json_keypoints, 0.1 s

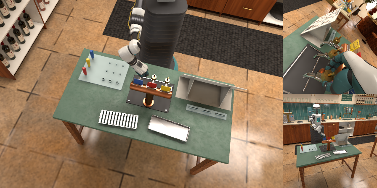R 620 -250 231, 0 0 -100, 40 91 0, 27, tips 15 24 124, 24 66 126, 6 66 126, -10 40 66, -22 39 59. Base. Camera 1432 -407 1552, -45 10 -89, 10 99 6
{"arm": {"points": [620.3, -250.5, 351.3, 610.4, -271.9, 231.4, 629.3, -229.1, 231.3], "thumb": [15.0, 24.3, 124.5], "index": [24.1, 66.2, 125.7], "middle": [6.2, 65.9, 125.9], "ring": [-9.9, 40.2, 66.0], "little": [-21.6, 38.8, 59.5]}, "base": [0.0, 0.0, 0.000]}

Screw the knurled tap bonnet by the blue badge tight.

{"arm": {"points": [619.1, -250.4, 350.6, 608.6, -262.0, 230.7, 628.7, -240.3, 230.5], "thumb": [17.0, 42.3, 120.5], "index": [23.1, 56.2, 123.7], "middle": [6.2, 59.9, 122.9], "ring": [-9.9, 40.2, 63.0], "little": [-20.6, 39.8, 57.5]}}
